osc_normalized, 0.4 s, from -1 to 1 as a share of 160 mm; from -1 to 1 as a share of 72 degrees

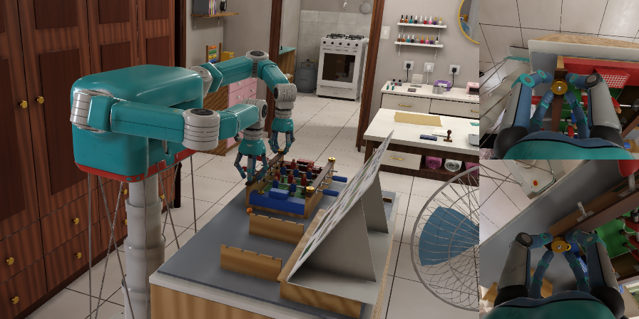R 371 68 110, 2 0 -100, 96 27 2, 31, tips 0 -22 123, 22 0 124, 0 22 123, -22 0 123. L 349 378 108, 0 1 -100, 59 81 0, 31, tips 0 22 123, 22 0 123, 0 -22 123, -23 0 124. Base. Camera 963 -1267 675, -41 85 -33, 90 44 4

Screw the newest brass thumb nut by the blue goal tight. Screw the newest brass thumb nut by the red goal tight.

[0.000, 0.000, 0.000, 0.000, 0.000, 0.004, 0.67, 0.000, 0.028, 0.000, -0.037, 0.000, 0.000, 0.000, -0.027, 0.002, 0.033, 0.000, -0.001, -0.001, 0.001, -0.003, 0.002, -0.001, 0.005, 0.67, 0.000, -0.032, 0.000, -0.029, 0.000, -0.001, 0.000, 0.030, 0.000, 0.037, 0.000, 0.000, 0.000, 0.000, 0.000]
